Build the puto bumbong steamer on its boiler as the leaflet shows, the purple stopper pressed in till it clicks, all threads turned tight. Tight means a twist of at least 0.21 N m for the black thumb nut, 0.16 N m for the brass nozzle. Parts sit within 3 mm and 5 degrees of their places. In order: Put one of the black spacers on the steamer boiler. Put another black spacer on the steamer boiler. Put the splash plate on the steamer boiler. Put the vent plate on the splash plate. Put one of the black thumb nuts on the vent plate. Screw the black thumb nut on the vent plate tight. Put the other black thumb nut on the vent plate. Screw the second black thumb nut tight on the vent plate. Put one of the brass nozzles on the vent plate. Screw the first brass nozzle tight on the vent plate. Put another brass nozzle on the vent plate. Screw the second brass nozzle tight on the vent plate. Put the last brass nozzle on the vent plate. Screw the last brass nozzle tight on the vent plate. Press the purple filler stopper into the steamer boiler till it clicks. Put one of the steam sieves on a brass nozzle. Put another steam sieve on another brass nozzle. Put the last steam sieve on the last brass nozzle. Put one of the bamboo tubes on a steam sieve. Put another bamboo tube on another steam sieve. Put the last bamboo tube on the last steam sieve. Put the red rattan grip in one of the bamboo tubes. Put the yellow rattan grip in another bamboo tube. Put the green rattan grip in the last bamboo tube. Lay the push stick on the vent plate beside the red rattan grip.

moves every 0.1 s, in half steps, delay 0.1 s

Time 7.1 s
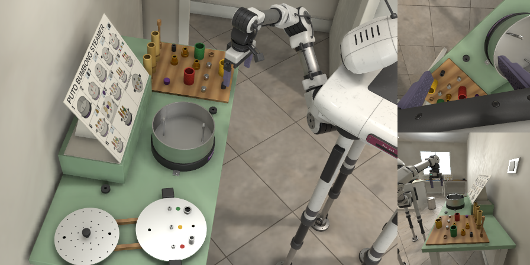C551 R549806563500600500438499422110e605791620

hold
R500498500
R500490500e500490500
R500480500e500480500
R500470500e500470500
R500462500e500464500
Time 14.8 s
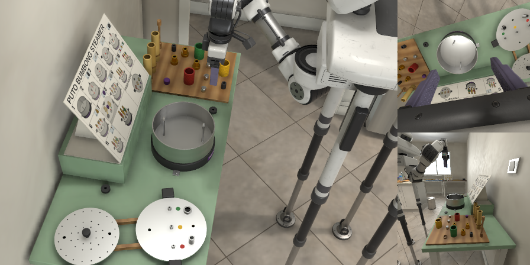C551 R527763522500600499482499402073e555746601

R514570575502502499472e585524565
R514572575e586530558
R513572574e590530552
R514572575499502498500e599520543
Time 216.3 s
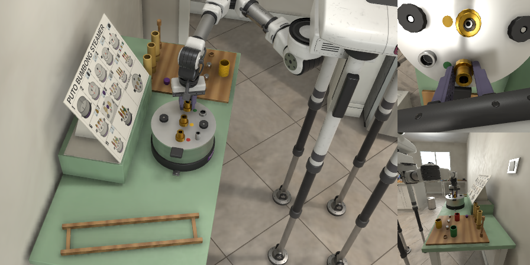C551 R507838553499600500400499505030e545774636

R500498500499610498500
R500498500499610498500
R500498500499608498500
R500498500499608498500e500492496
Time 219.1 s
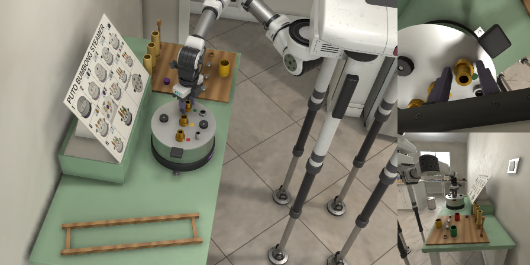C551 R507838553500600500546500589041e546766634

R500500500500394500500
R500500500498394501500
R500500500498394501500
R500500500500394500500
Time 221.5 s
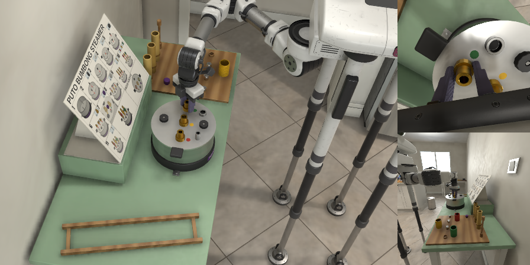C551 R507838553500600500566500425030e545781636

hold
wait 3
R500502500500544500500
R500502500500588500500e499498498
R500502500500606500500
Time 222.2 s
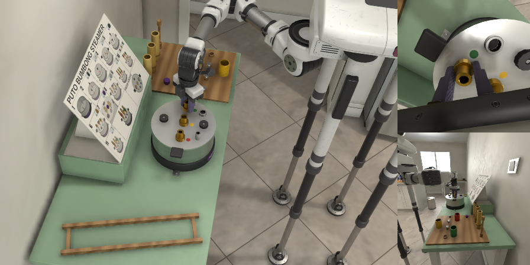C551 R507838553500600500548500412030e545780636

R500502500500606500500
R500502500502606499500
R500502500502606499500
R500502500502608499500e496496497
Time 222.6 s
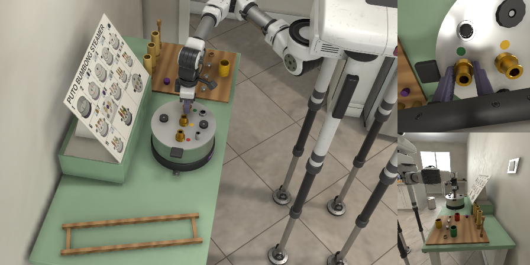C551 R507838553500600500472500404030e545778636

R500500500502608499500
R500500500502606499500
R500500500502606499500
R500500500501606497500
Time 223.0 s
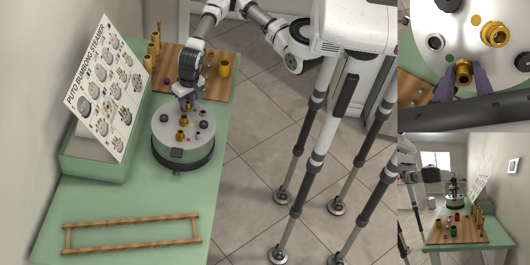C551 R507838553500600500412499453030e545777636

R500500500499606498500
R500500500500606500500
R500500500501606497500
R500500500499606498500
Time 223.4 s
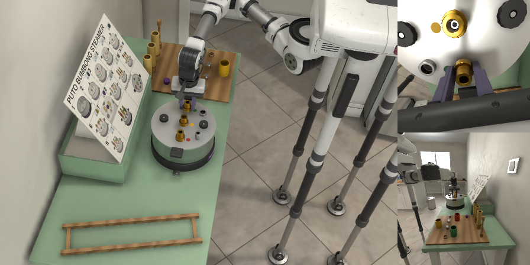C551 R507838553500600500405500530030e545774636

R500500500500608500500
R500500500500608500500
R500500500500606500500
R500500500500606500500
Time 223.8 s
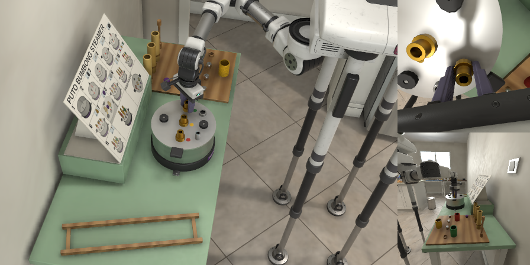C551 R507838553500600500455500589030e545770635

R500500500500606500500
R500500500500606500500
R500500500500606500500e500492496
R500500500499606498500
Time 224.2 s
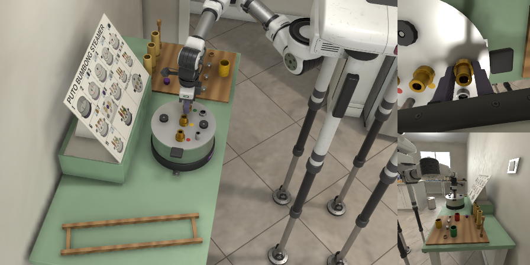C551 R507838553500600500531500595030e545767635

R500500500499606498500
R500500500500606500500
R500500500500608500500
R500500500502608499500
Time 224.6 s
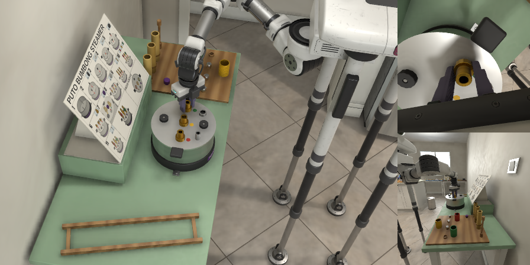C551 R507838553500600500590500544030e546764634

R500500500502598499511
R500500500500562500500
hold
hold
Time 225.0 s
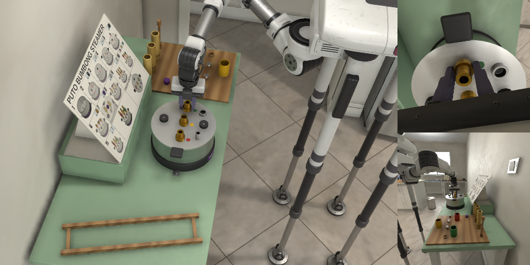C551 R507838553499600500599500488041e546760633

R500500500500492500500
R500500500500456500500
R500500500500416500500e497522504
R500500500500398500500
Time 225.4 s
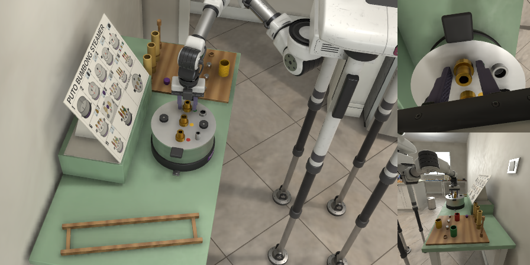C551 R507838553500600500599500510041e546763634

R500500500500394500500
R500498500500394500500
R500500500500394500500
R500500500500394500500
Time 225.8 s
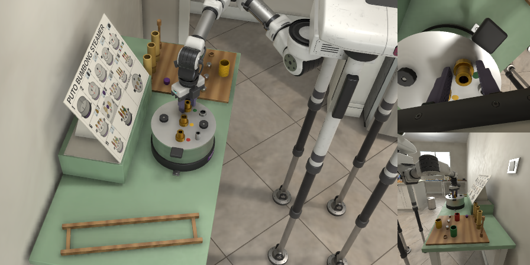C551 R507838553500600500563500578041e546766634

R500500500500394500500e497522504
R500500500500392500500
R500500500500392500500
R500500500500394500500
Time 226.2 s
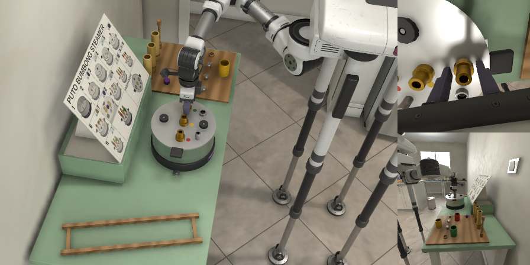C551 R507838553500600500488500599041e545770635

R500500500498394501500
R500500500498394501500
R500500500500394500500
R500500500500394500500e498518501
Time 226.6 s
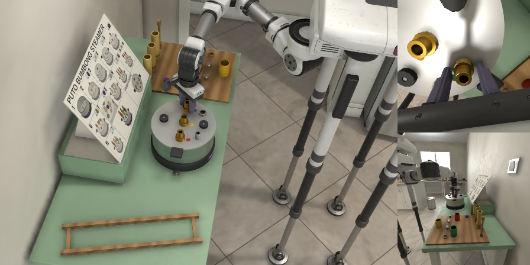C551 R507838553500600500421500561041e545773635

R500500500500394500500
R500500500500394500500
R500500500500392500500
R500500500500392500500
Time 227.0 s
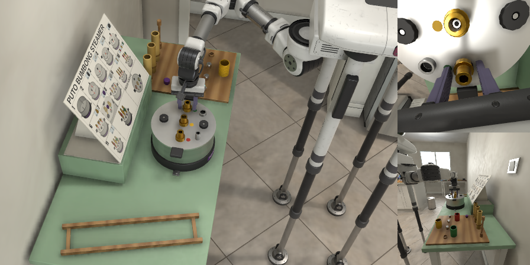C551 R507838553500600500401500487041e545776636

R500500500500402500460
R500502500500438500500
hold
R500502500
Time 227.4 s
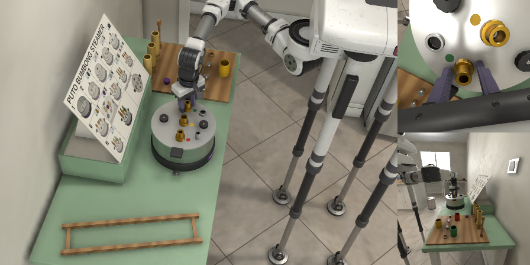C551 R507838553500600500424500435041e545777636

R500502500500500500500
hold
hold
hold
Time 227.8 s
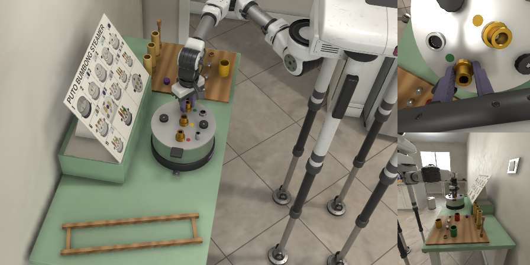C551 R507838553500600500424500435030e545777636

hold
R500500500500544500500
R500500500500590500500
R500500500500608500500e500496500
R500500500500608500500
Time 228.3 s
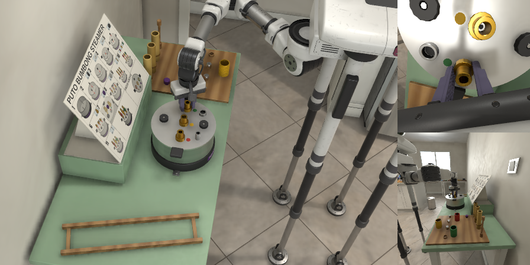C551 R507838553500600500402500481030e545776636

R500500500500608500500
R500500500500608500500
R500500500500608500500
R500500500500608500500
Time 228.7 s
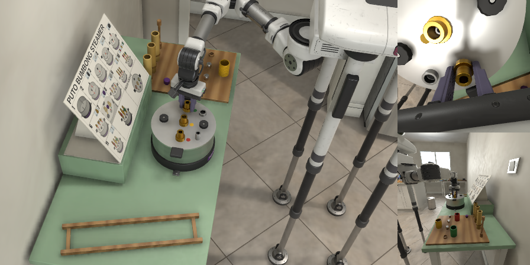C551 R507839553500600500418500558030e545773635

R500500500500608500500
R500500500500608500500
R500500500500608500500e501490497
R500500500500602500500
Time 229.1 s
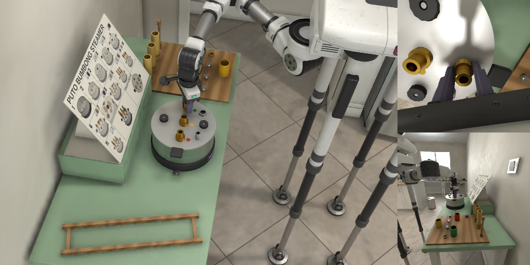C551 R507839553500600500484500599030e545770635

R500500500500566500500
R500500500499528498500
hold
R500500500500504500500
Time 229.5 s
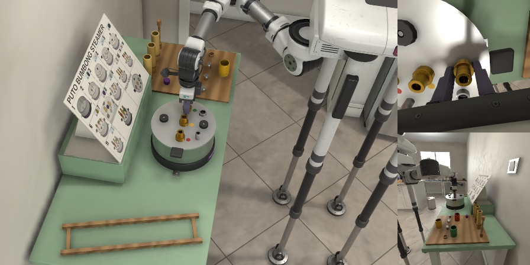C551 R507839553500600500512500599032e545769635

hold
R500500500500504500510
hold
hold
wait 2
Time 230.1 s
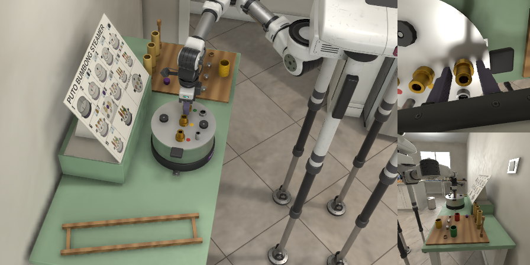C551 R507839553500600500513500599042e545769635

hold
R500474500
R498450501
R495440509500504500500
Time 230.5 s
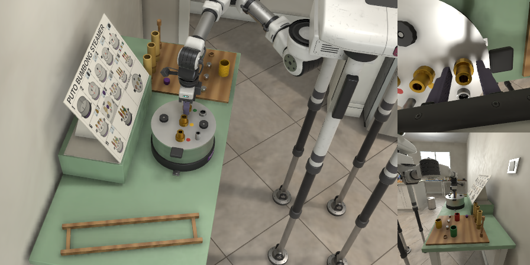C551 R507835553500600500514500599042e546767635

R492446521500508500503
R486468542500518500500
R481492558501526502500
R475512574504532503500e537506527
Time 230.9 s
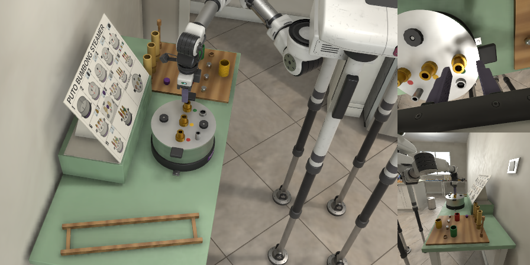C551 R505826559500600500523500597042e553763639

R472524582506536504503
R470536582510536507500
R470542582511534508500
R470544582511534510500
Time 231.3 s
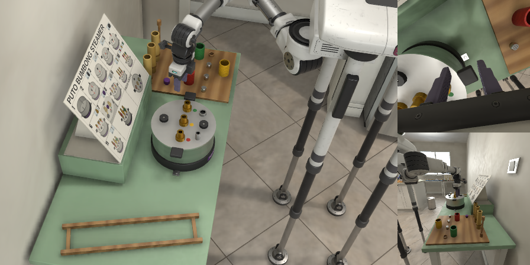C551 R499832577497600505548497588045e560765644

R473544583510536511500
R472544582510536513500
R472544582510534513500
R472542577509532514500
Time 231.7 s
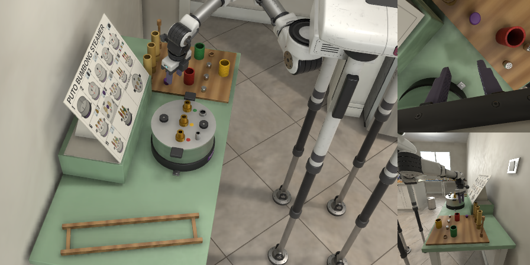C551 R493841595491599514569496572045e565767647

R473540574509530514500
R478538561508526512500
R483538548504520509500
R489536527503512505500
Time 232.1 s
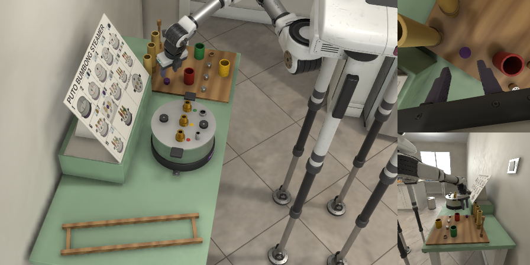C551 R488850610487597522583499556045e567771648

R495530513
R499516503501502502500
hold
hold
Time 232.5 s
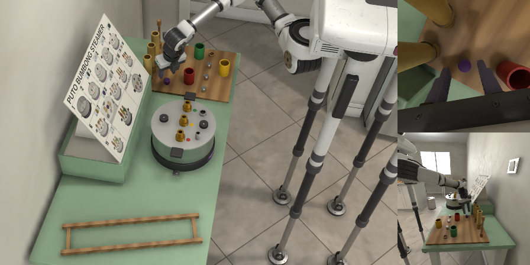C551 R487855612485596523585500552045e567773649

hold
hold
R501494497493500494500
R503488496485502492500
R503482496477510489500
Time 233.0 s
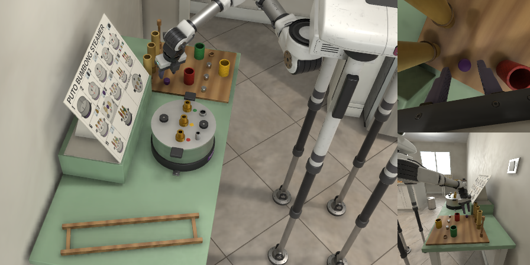C551 R487854612488597520586500552045e567773649

R502480495474522488500
R503480496475540489500
R501484497481556491500
R500490500489570494500e504510503
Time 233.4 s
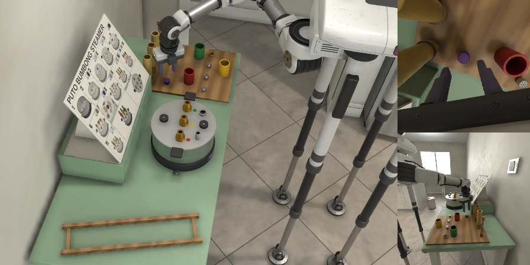C551 R488850611497600504595501531045e569775650

R498496501495576498500
R499498503497574499500
R499500503500568500500
R499504503500560500500
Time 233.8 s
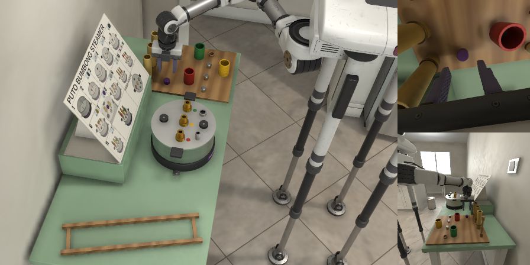C551 R487849611500600500597500477045e569776650

R498506501500550500500
R498508501500540500500
R499512503500532500500
R499516503500522500500
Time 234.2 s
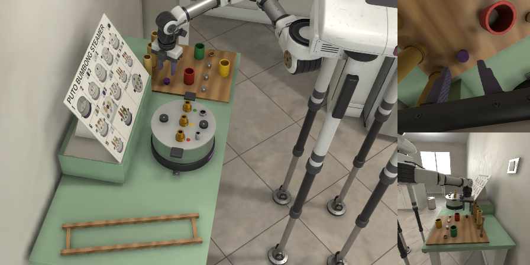C551 R487851612500600500584500445045e568776650

R500516500500514500500
hold
R500502500
hold
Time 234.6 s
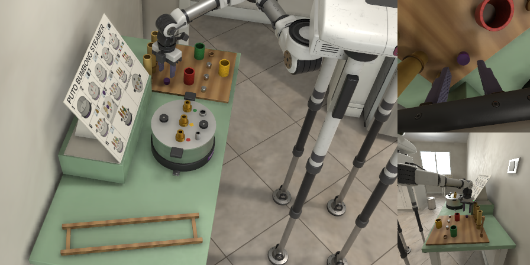C551 R487853612500600500578500438045e568777650

hold
hold
R500518500
R500536500
R500546500
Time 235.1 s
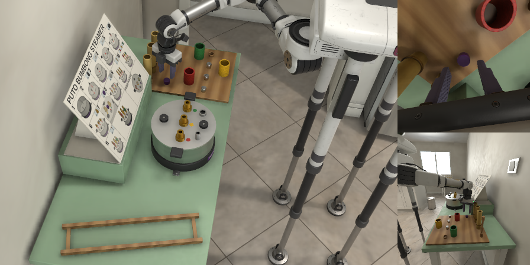C551 R487857612500600500578500438045e567779650

R500544500
R500534500
R500524500
hold
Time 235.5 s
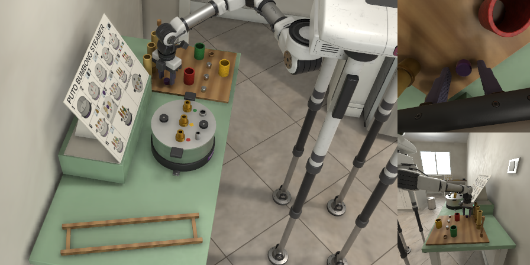C551 R487865612500600500578500438045e567783649

R500504500
hold
R500500500500500500460
R500500500500500500460
R500500500500500500460
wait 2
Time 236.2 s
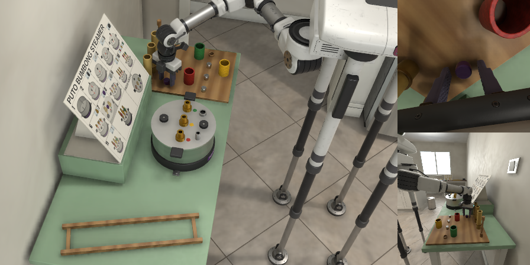C551 R487865612500600500578500438035e567783649

R500500500500500500465
hold
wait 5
R500476500
R500452500
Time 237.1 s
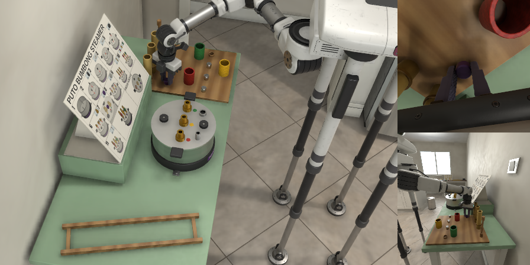C551 R487865612500600500578500438024e567782649

R501434497
R505430491500498500500
R514438474500490500500e506472499
R525448455500482500500
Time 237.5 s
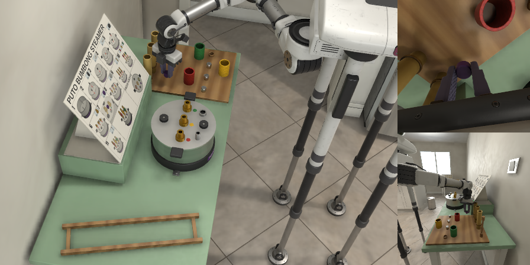C551 R488851611499600500579501439024e569775650

R537452437500474500500
R540452426499470498500
R542454421499468498500
R543454418499468498500
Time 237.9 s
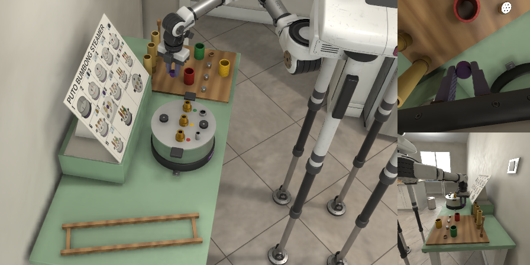C551 R495840596499600500590501456024e569769649

R543456418500468500500
R544456420500468500500
R544458420499468498500e475482483
R543460418499468498500e469484481
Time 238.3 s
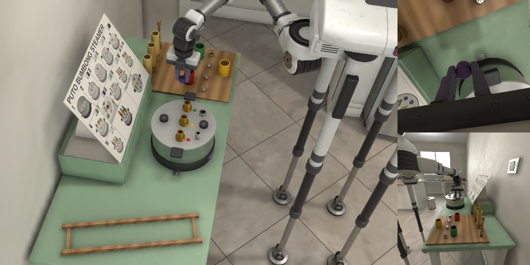C551 R505831579499600500598501479024e565763645

R544464415500468500500e462484476
R545470417500468500500
R544482420499470498500
R539494427499472498500
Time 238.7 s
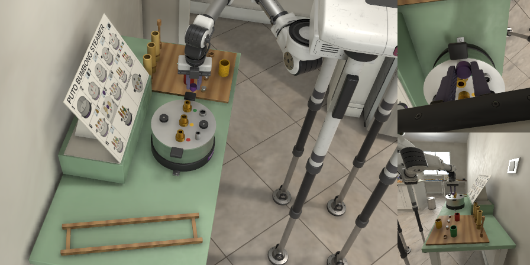C551 R514823561499600501600501502024e556759640

R531506439499476498500
R525514453498482501500
R516520473498488501500
R507522488
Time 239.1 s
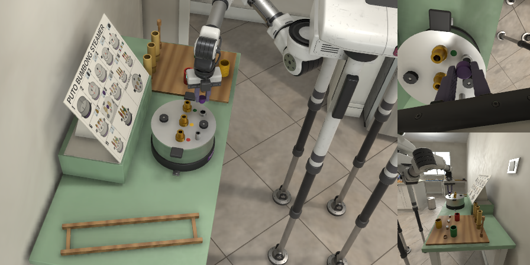C551 R521825548499600500598501518024e548759634

R503514496
hold
R500500500
hold
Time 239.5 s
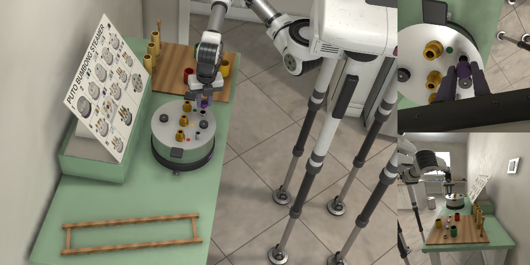C551 R521827547500600500598500520024e548760634

hold
hold
R498514501
R498528501
R501530502
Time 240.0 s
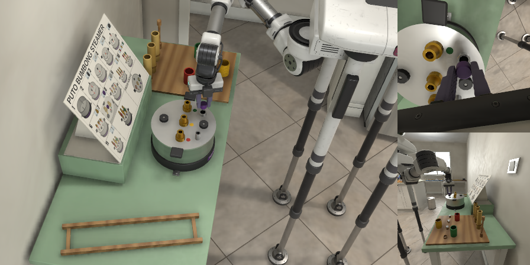C551 R521831548500600500598500520024e547761634

R500522500
R500518500
R500514500
R500508500
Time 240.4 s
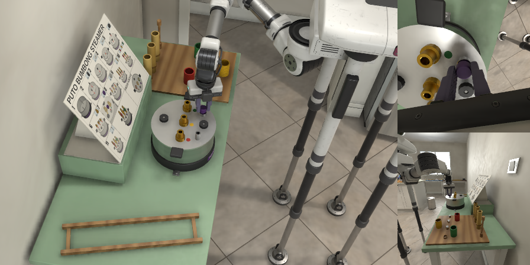C551 R521835548500600500598500520024e546763634

hold
R500500500
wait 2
R500508500
R500516500
